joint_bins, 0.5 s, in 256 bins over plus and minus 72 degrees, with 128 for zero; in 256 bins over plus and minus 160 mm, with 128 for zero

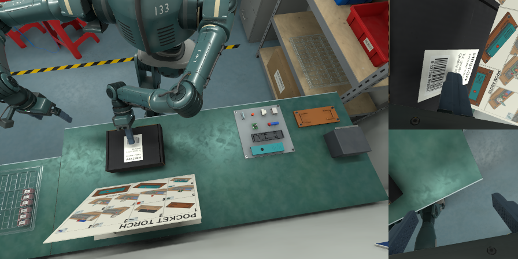R joints 68 78 -70 116 85 -90 37, 380 -363 175, 1 0 -100, 1 -100 0, 109. L joints 82 -11 -115 95 -137 96 40, 414 -78 89, 69 17 -71, 68 18 71, 0. Torso joints 430. Base. Camera 608 215 819, -35 -5 -94, -12 99 -1

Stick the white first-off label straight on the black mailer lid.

128 128 128 128 128 128 128 254 127 129 126 123 126 122 125 0 128 128 128 128
